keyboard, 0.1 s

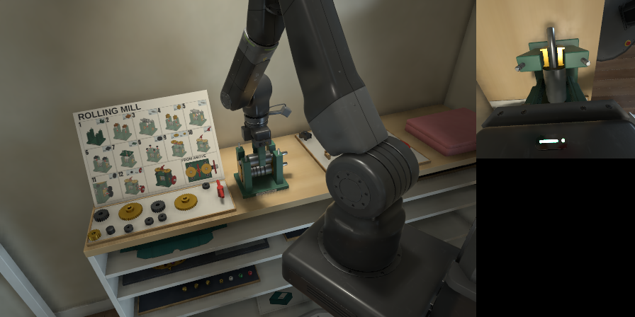R 19 530 794, 1 100 0, 25 0 -97, 45. Camera 629, -5 55 83, 100 9 0

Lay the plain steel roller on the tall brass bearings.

> z5
